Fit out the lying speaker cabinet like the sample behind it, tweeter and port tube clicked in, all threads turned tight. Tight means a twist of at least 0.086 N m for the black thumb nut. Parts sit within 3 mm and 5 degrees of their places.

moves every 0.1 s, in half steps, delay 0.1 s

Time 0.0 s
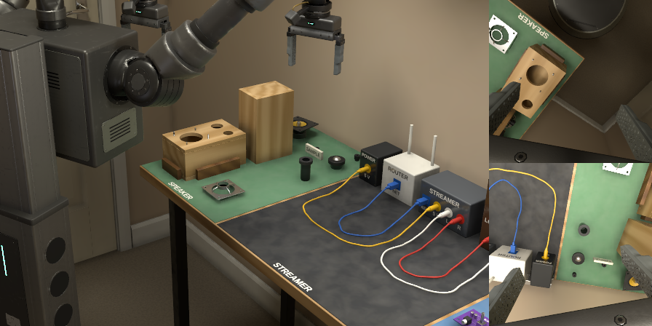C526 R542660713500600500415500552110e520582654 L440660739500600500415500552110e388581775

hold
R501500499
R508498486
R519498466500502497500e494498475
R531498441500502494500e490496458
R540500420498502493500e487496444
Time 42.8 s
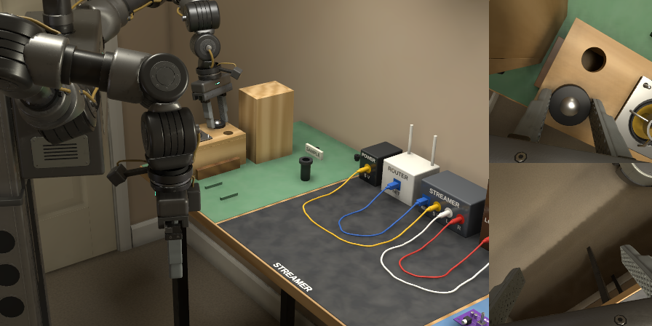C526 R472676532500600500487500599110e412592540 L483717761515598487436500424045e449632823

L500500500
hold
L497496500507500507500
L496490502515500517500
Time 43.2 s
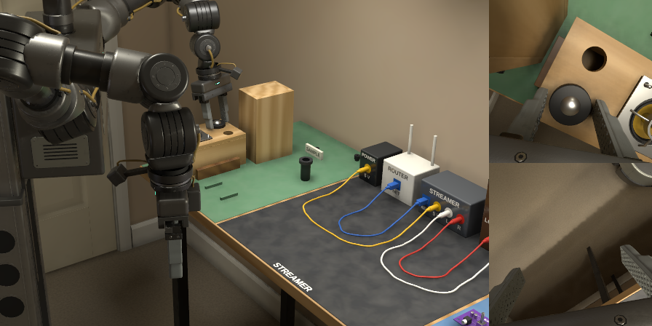C526 R472676532500600500487500599110e412592540 L483717761515598487436500424052e449632823

L499488501518500522500e547454454
L499488501516500521500e543448447
L499492501510500512500
L499496501
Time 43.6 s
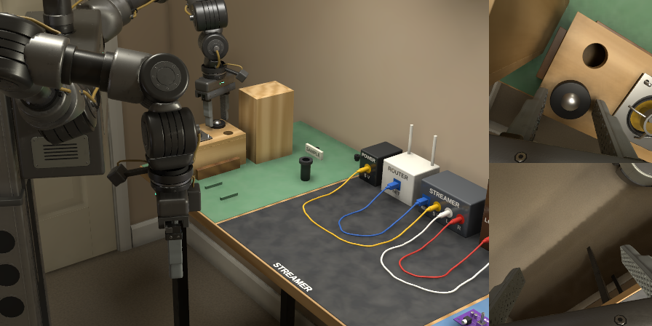C526 R472676532500600500487500599110e412592540 L482715761502600498436500424052e457625815

L499500501501500501500
hold
L500500500
L500500500500500500496
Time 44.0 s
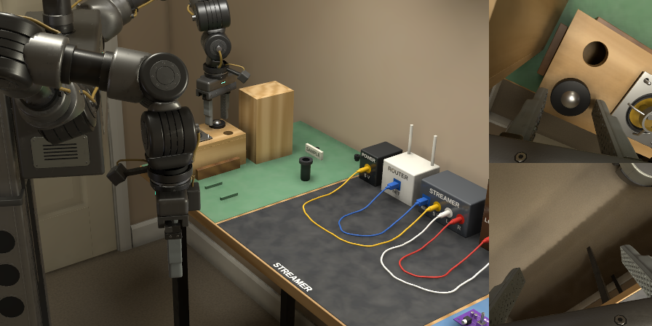C526 R472675532500600500487500599110e412592540 L482714761500600500436500424052e459623813

hold
L500500500500500500496
L500500500500500500496
hold
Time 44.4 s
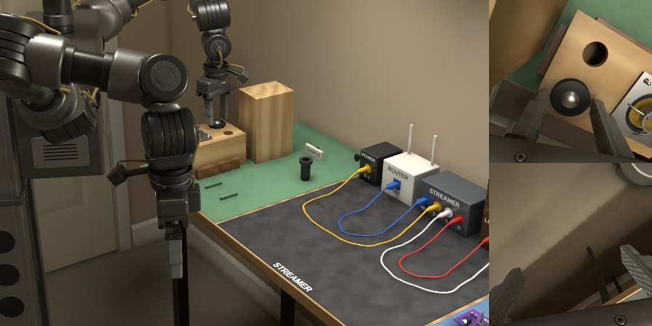C526 R472676532500600500487500599110e412592540 L482714761500600500436500424047e459623813

L500500500500500500496
hold
L499500501500500500496
hold
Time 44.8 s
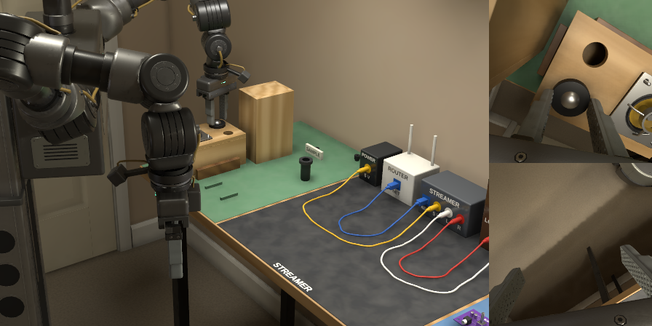C526 R472676532500600500487500599110e412592540 L482714761500600500436500424040e459623813

L500500500500500500496
hold
L500500500500500500496
hold
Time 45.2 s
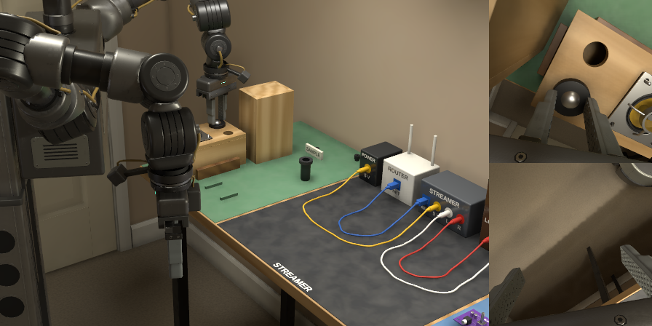C526 R472676532500600500487500599110e412592540 L482714761500600500436500424032e459623813

hold
L500502500
L500506500
L500512500
L500520500
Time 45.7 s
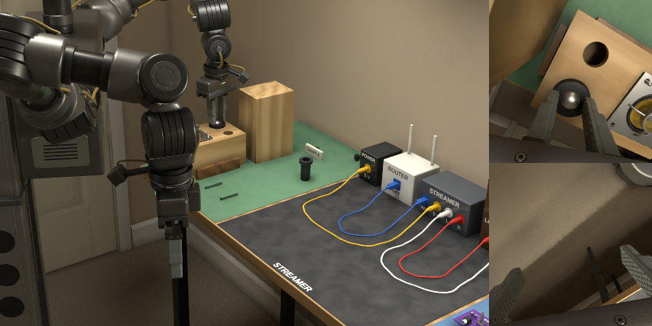C526 R472676532500600500487500599110e412592540 L482715761500600500436500424028e459624813

L500528500
L500536500
L500540500
hold
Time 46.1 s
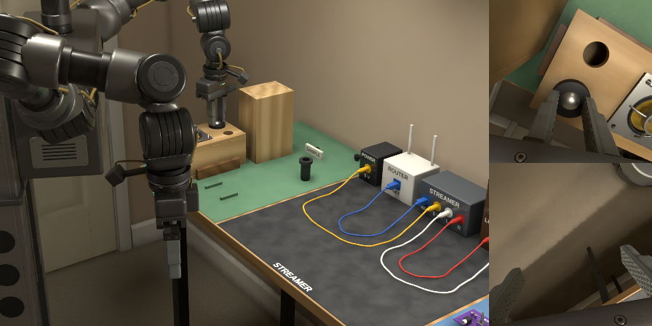C526 R472676532500600500487500599110e412592540 L482715761500600500436500424027e459624813

hold
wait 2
L500544500
L500548500
hold
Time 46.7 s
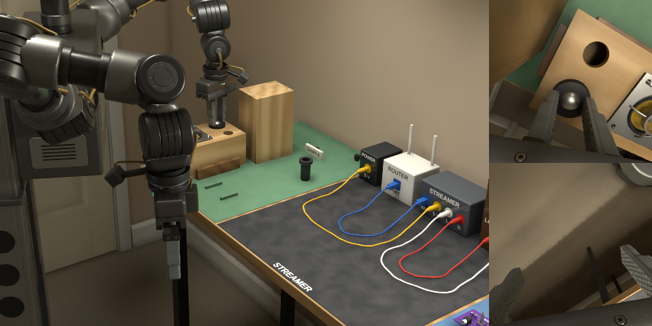C526 R472676532500600500487500599110e412592540 L482715761500600500436501424027e459625813

R507500504 L506504503
hold
hold
hold
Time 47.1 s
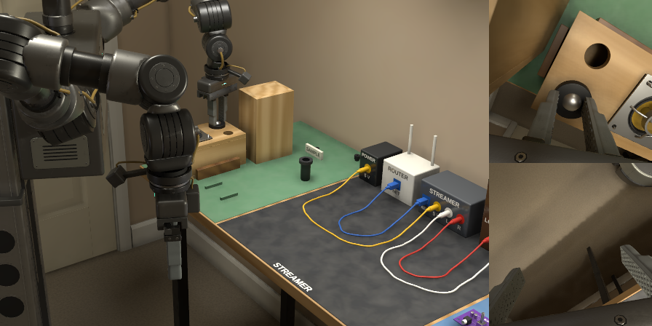C526 R472676532500600500487500599110e412592540 L483715762499600500435500424027e459625813

hold
hold
L500500500500500500500
L500482500e494474497
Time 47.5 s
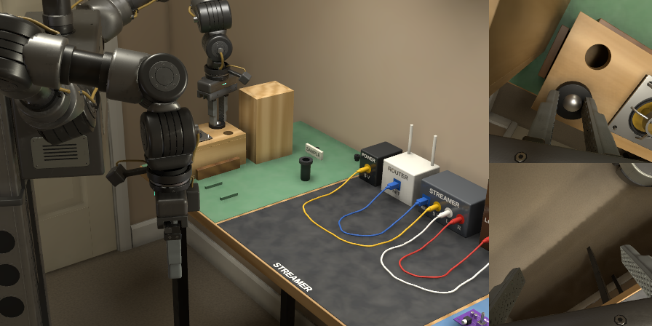C526 R472676532500600500487500599110e412592540 L483715762500600500436500424027e459625813

L501458499e488446489
L511434483500494500500
L522426460500488500500
L538436437500482500500
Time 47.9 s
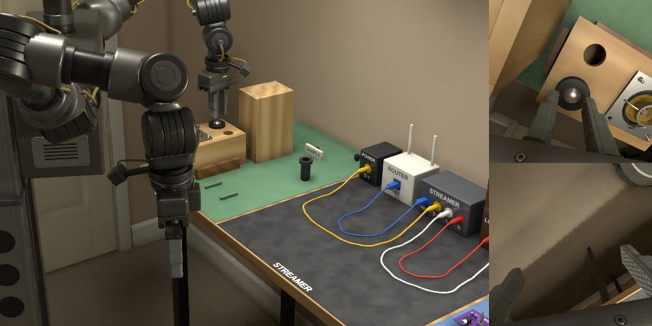C526 R472676532500600500487500599110e412592540 L483708761500600500437500423028e458616811

L550452424500478500500
L563468419499476499500
L572478422499478499500e550482418
L582490431500484500500e549490417
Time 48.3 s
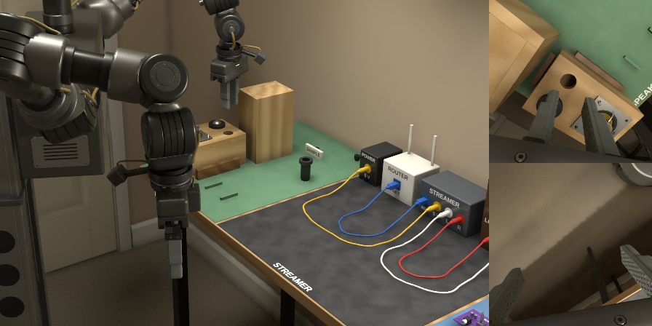C526 R472676532500600500487500599110e412592540 L493697746500600500449500414028e465609798

L591502443500490500500
L596512451500494500500
L598518458500496500500
L600528465
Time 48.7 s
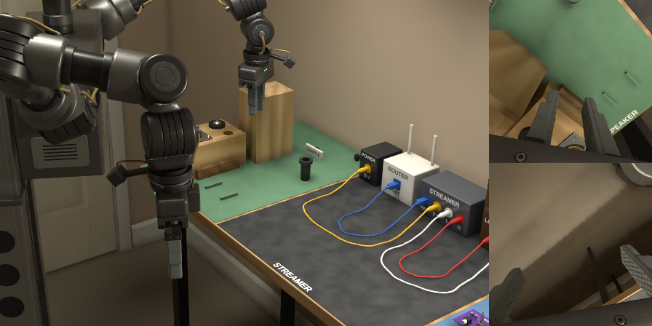C526 R472676532500600500487500599110e412592540 L511697733500600500456500410028e475609781

L597538471500498497500
L593550478
L585560487
L566566494
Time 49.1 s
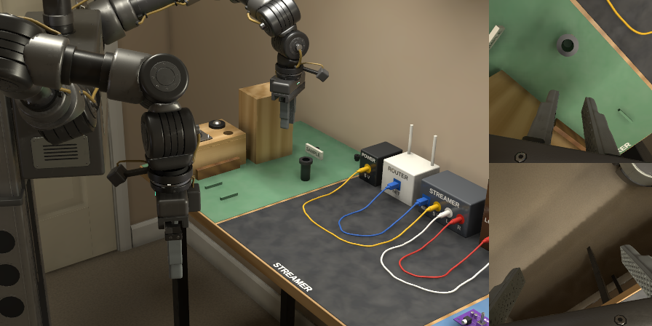C526 R472676532500600500487500599110e412592540 L530704727500600500458500409028e484617764

L545566499
L523558502
L506544503
L500524503499502499500
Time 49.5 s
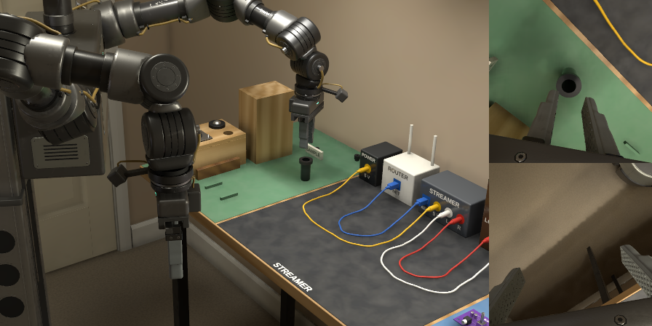C526 R472676532500600500487500599110e412592540 L540716725500600500458500409028e489628755

hold
hold
hold
L500508500500500500525
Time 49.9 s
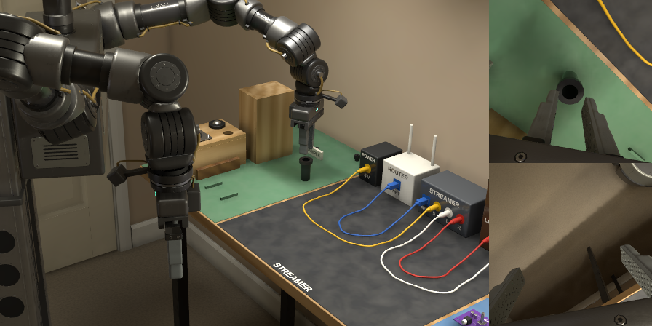C526 R472676532500600500487500599110e412592540 L541720726500600499457500410028e489630756

L499516501
L499524501
L501526501
L500524500
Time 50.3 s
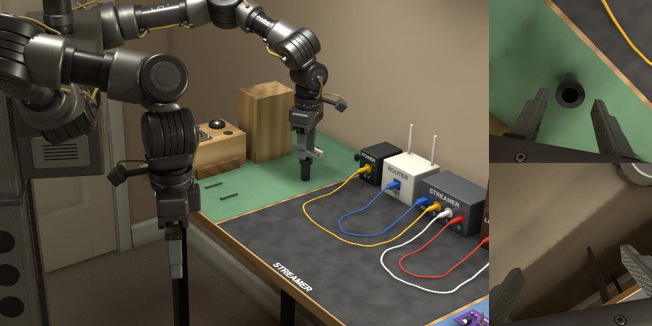C526 R472676532500600500487500599110e412592540 L540723726500600499457500410053e489631756

L500520500
L499514499
L500510500
hold
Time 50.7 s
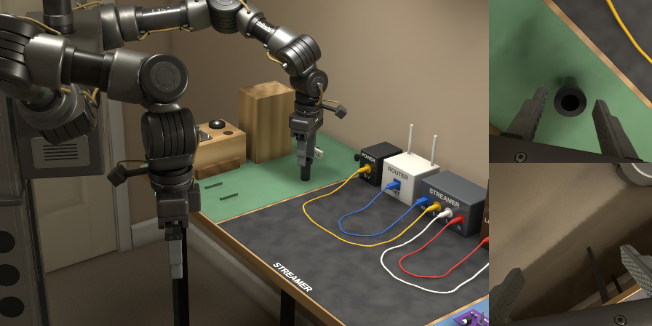C526 R472676532500600500487500599110e412592540 L541727726500600499457499410053e490634755

L499502501
hold
L500500500
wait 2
L500500500501500499496
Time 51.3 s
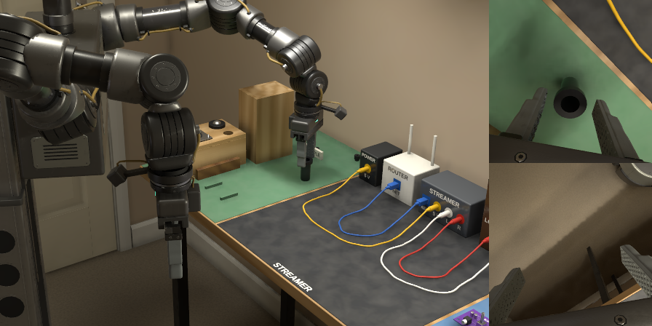C526 R472676532500600500487500599110e412592540 L541727726500600499457499410053e490635755

hold
L499500501500500500500
L499500501499500501496
hold
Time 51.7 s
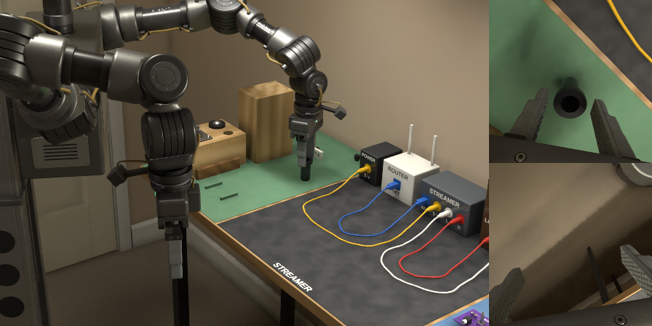C526 R472676532500600500487500599110e412592540 L541727726501600500457500410045e490635755

L500500500500500500496
hold
L500498500500500500496
hold
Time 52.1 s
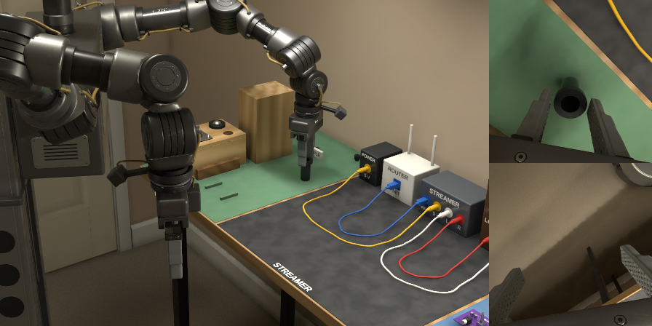C526 R472676532500600500487500599110e412592540 L541727726500600499457500410037e490635755

L500500500500500500496
hold
L500500500500500500496
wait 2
L500488500
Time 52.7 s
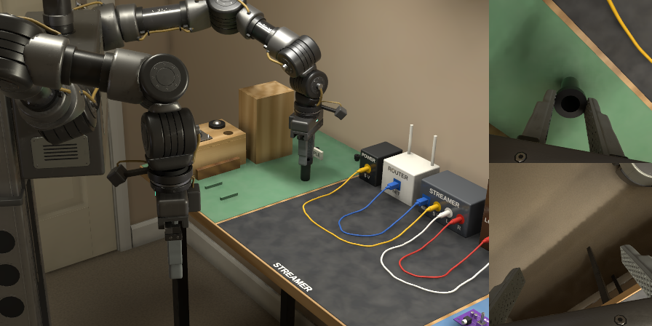C526 R472676532500600500487500599110e412592540 L541727726500600499457500410034e490635755

L500462500
L496432502501498499500
L487408502500492497500
L466402506499486499500
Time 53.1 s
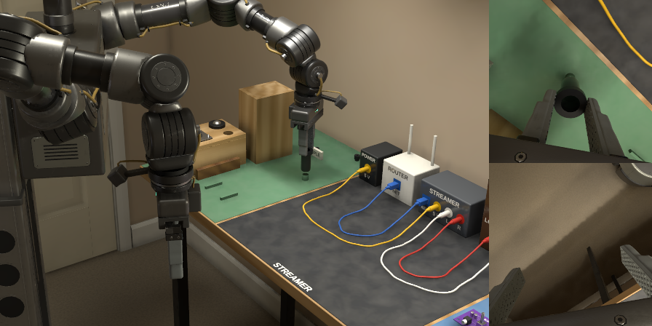C526 R472676532500600500487500599110e412592540 L540718726501600500458500409034e489630756

L442408514499480499500
L423422523499482499500e461432576
L410432531500488503500e454428572
L402440534502492507500e451434566
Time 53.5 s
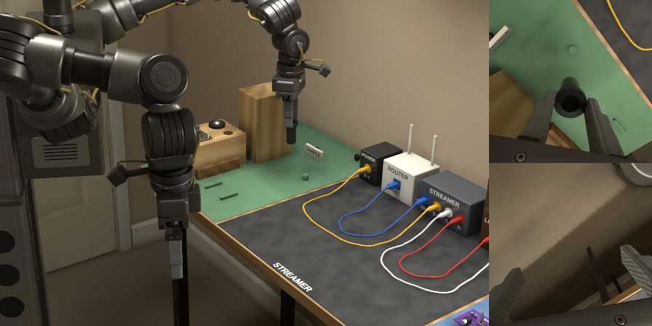C526 R472676532500600500487500599110e412592540 L528700729503600499469500405034e483616768

L399446536502494507500e446436559
L398454544502496507500e441444565
L398466552500494506500e441462574
L401486560500490503500e443484583
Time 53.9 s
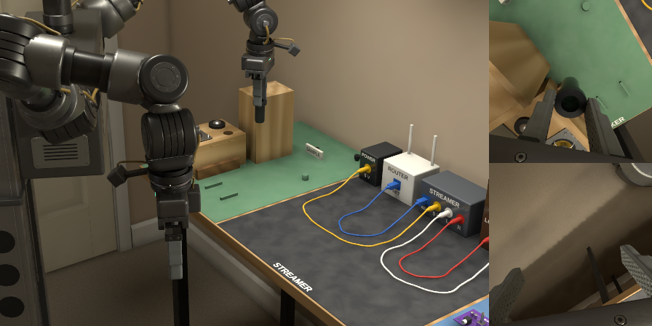C526 R472676532500600500487500599110e412592540 L508689737500600500473500404034e472603781

L408510567500486500500e446504586
L428538558500488500500e462522574
L454562537500492500500e490538548
L479568516499496501500e510542521
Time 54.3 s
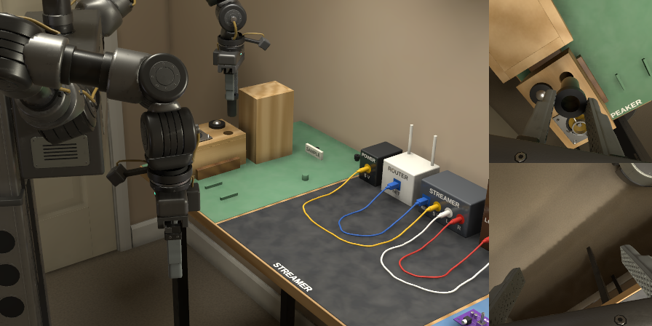C526 R472676532500600500487500599110e412592540 L491693749501600500481500402034e461603798

L493558504
L500538500500500500500
hold
hold
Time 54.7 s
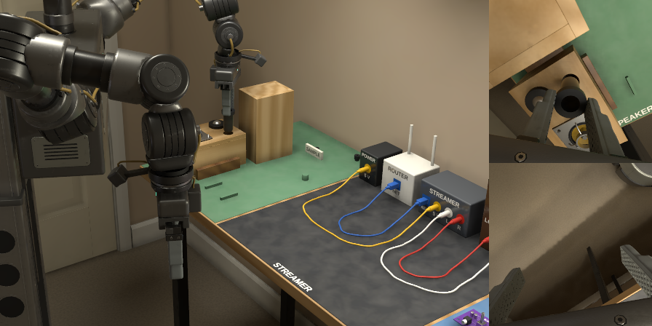C526 R472676532500600500487500599110e412592540 L490703750500600500482500402034e464610801

hold
L500500500
hold
L500502500
L500502500
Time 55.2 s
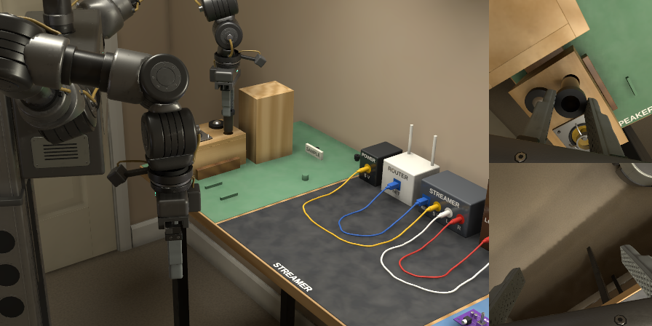C526 R472676532500600500487500599110e412592540 L490703750500600500482500402034e464610801

L500504500
L501508499
L500508500
L500510500
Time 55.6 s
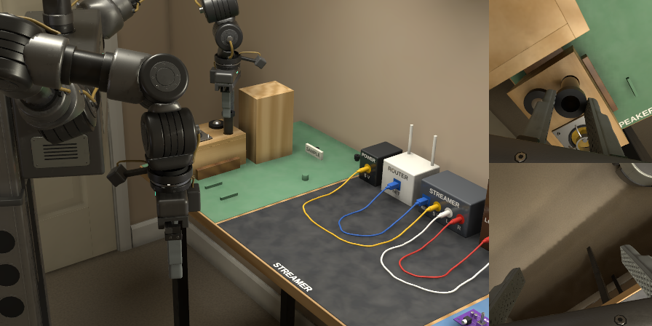C526 R472676532500600500487500599110e412592540 L490704750500600500482500402034e465611800

L500516500
L500524500
L500532500
L500538500
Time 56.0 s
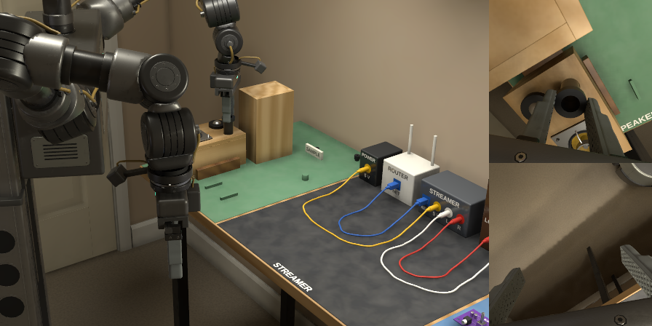C526 R472676532500600500487500599110e412592540 L490708750500600500482500402034e466613800

L500538500
L500532500
L500524500
L500518500
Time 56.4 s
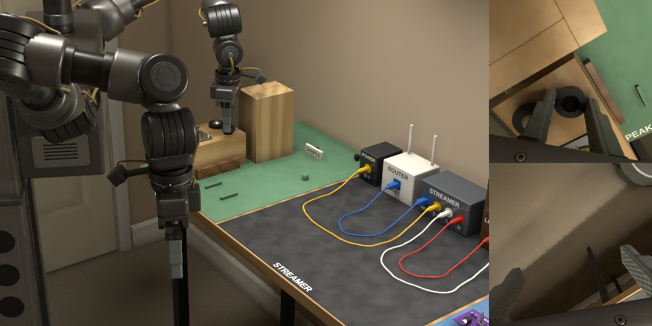C526 R472676532500600500487500599110e412592540 L490715750500600500482500402034e468618800

R500500500
L500504500500500500496
hold
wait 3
L499504501500500500510
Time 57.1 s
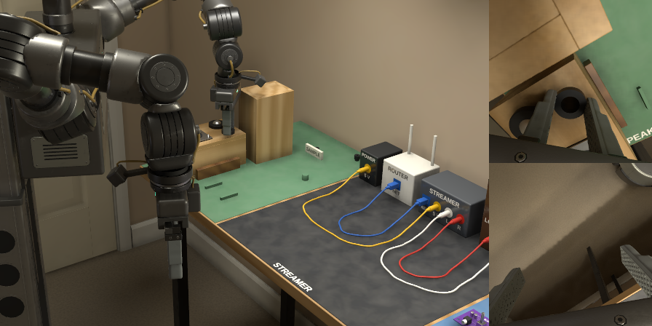C526 R472676532500600500487500599110e412592540 L490717750501600500482500402032e469620800

hold
hold
hold
L500492500
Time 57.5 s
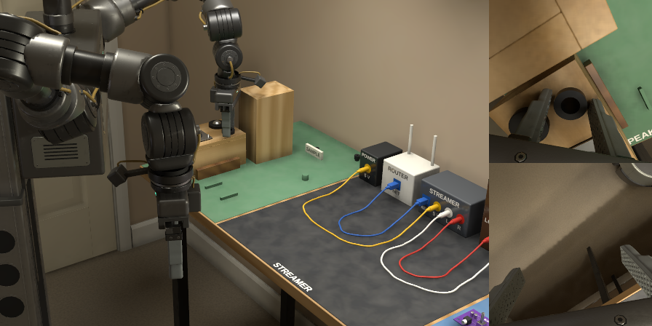C526 R472676532500600500487500599110e412592540 L490717750501600500482500402042e469620800

L500484500
L500482500
hold
hold
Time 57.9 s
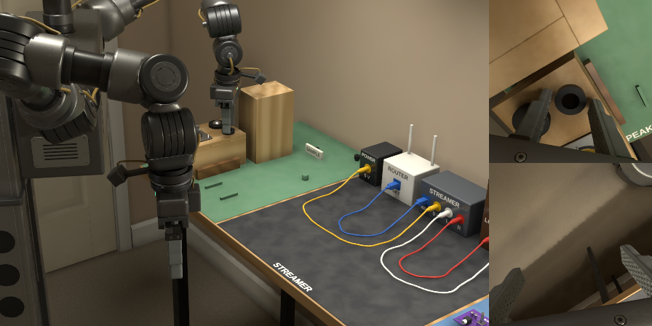C526 R472676532500600500487500599110e412592540 L490715750501600500482500402042e468619800

hold
L500500500500500500496
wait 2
L500500500500500500496
hold
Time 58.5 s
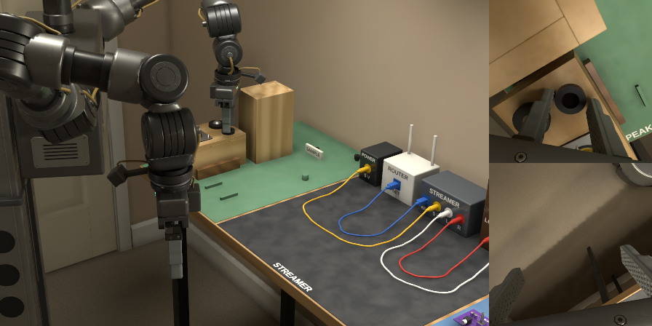C526 R472676532500600500487500599110e412592540 L490715750501600500482500402038e468619800

L500500500500500500496
hold
L500500500500500500496
hold
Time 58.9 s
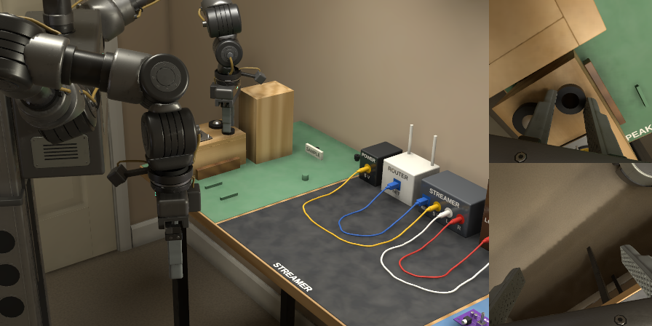C526 R472676532500600500487500599110e412592540 L490715750501600500482500402032e468619800

L500500500500500500496
hold
L500500500500500500497
hold
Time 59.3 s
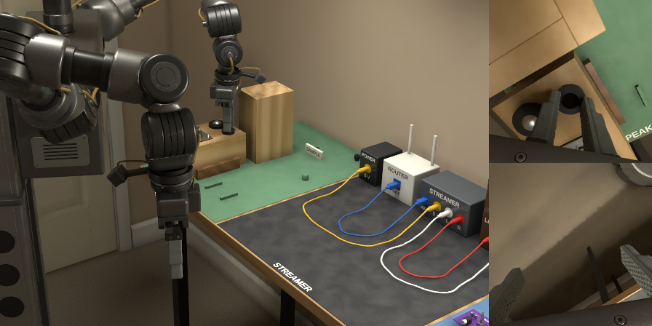C526 R472676532500600500487500599110e412592540 L490715750501600500482500402024e468619800

L500504500
L500508500
L499514501
L499520501
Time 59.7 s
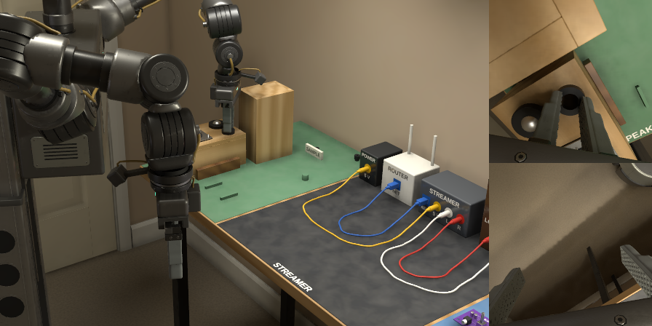C526 R472676532500600500487500599110e412592540 L490715750500600500482500402021e469619800

L499530501e507516498
L499538501e510520496
L499538501
hold
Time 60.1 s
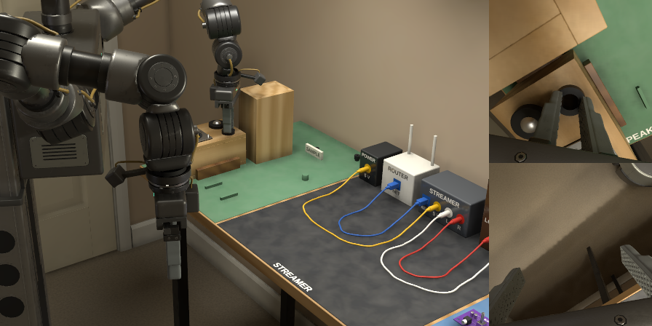C526 R472676532500600500487500599110e412592540 L490716750501600500482500402021e469619800

hold
L499544501
L499548501
hold
hold
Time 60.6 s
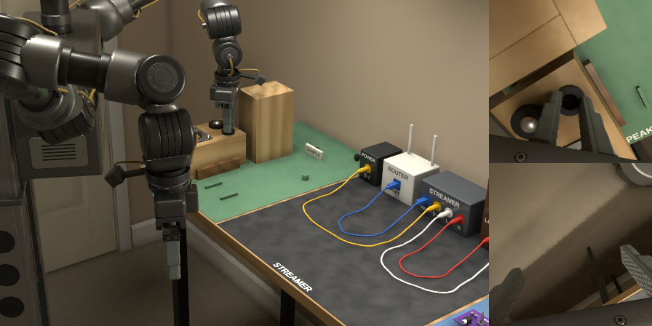C526 R471676532500600500487500599110e412592540 L490716750501600500482501402021e469619800

hold
L499524501
L499502501
L499476501
L501450499500498500500
